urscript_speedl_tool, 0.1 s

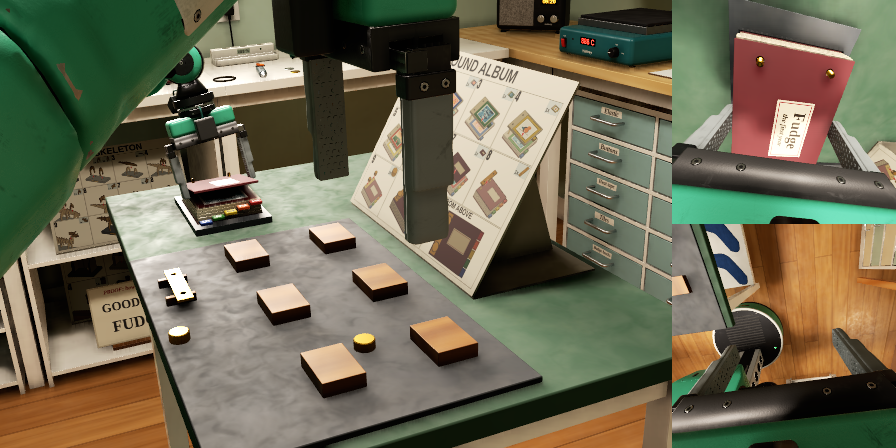R 12 141 419, 0 100 0, 40 0 -92, 110. L -229 417 1302, 19 97 -13, 91 -13 39, 108. Camera 474, -2 36 93, 100 6 0

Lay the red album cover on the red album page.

speedl(in_tool([0.000, 0.000, 0.000, 0.00, 0.00, 0.00]), a=5) # right
rq_move(0) # right
speedl(in_tool([-0.012, 0.005, -0.065, 0.00, 0.00, 0.00]), a=5) # left
rq_move(0) # left
